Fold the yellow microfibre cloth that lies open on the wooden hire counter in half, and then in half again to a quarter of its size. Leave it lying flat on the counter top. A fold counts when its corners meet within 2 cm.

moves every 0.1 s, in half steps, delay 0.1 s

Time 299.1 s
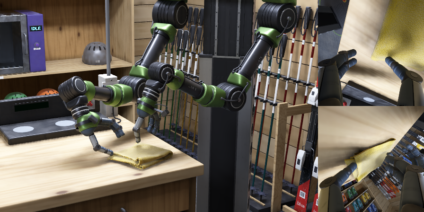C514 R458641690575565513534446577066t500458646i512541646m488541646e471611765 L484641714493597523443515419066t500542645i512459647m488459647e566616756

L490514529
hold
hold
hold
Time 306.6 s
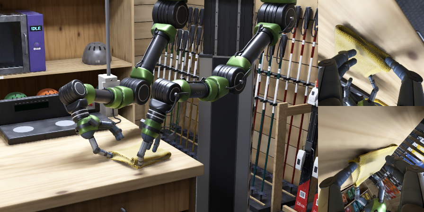C514 R457645693575565513534446577066t500458645i512541646m488541646e472613768 L486645671483591538460529413067t500543646i512459647m488459647e561592729

L499514504
L504508501
L508506498
L511504495
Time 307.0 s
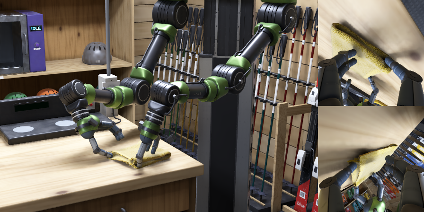C514 R457645693575565513534446577066t500458645i512541646m488541646e472613768 L485646671483591538459529413065t500541645i512459647m488459647e561592729

L514504493
L516504491
L517504489t500502500
Rt500498500 L516504491t500503500
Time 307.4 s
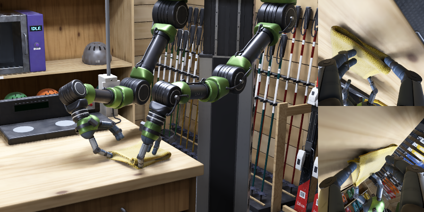C514 R457645693575565513534446577066t500458645i512541646m488541646e472613768 L486647670483591538459529413064t500540645i512459647m488459647e561592728

hold
Lt500504501
hold
L507502500t500505501
Lt500505500
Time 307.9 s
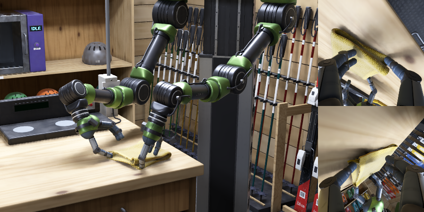C514 R457645693575565513534446577066t500458645i512541646m488541646e472613768 L487647669483591538459529413064t500541646i512459647m488459647e562592728

Rt500498501 Lt500505500
L506496502t500505500
L506482502t500505500
Rt500498500 L505466503
Rt500498500 L503450507500502500500
L493446522500506500500t500498500
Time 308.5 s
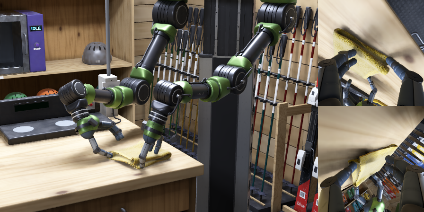C514 R457645693575565512534446577065t500458646i512541646m488541646e472613768 L488645669483591538459529413068t500544646i512459647m488459647e562592728

L476452544497510501500t500497500
L457468568496514502500t500497500
L442490584495518504500
Rt500497500 L438510586495518504500
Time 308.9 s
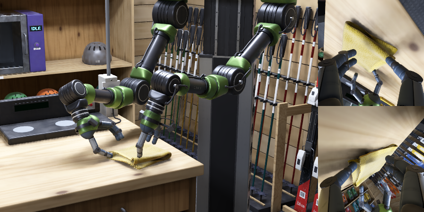C514 R457645693575565512534446577065t500458646i512541646m488541646e472613768 L485637674485591538456528415067t500543646i512459647m488459647e560593730

L441526581496518502500
L452532561496514502500
L467532543
L482528524
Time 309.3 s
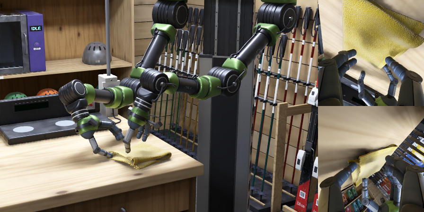C514 R457645693575565512534446577066t500458646i512541646m488541646e472613768 L475640687487592537447525419066t500543646i512459647m488459647e557596737

L492522512
L499516504
L506508499
L508504496
